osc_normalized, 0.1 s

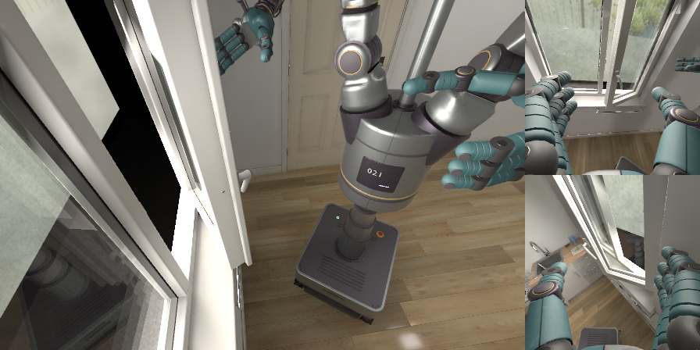R 273 -543 1498, 94 13 -32, 4 -96 -27, 202, tips 0 -119 232, 37 116 235, 0 116 235, -37 116 235. L 503 56 1556, 45 -86 -23, -86 -49 15, 177, tips 0 105 232, 37 -100 235, 0 -100 235, -37 -100 235. Camera 981 -13 1810, -60 -39 -70, -50 86 -5

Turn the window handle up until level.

[0.000, 0.000, 0.000, 0.000, 0.000, 0.000, -1.00, 0.000, 0.000, 0.000, 0.000, 0.000, 0.000, 0.000, 0.000, 0.000, 0.000, 0.000, 0.000, 0.024, -0.099, -0.024, 0.076, 0.057, 0.019, -0.61, 0.000, -0.010, 0.001, 0.000, 0.021, 0.000, 0.000, 0.021, 0.000, 0.000, 0.021, 0.000]
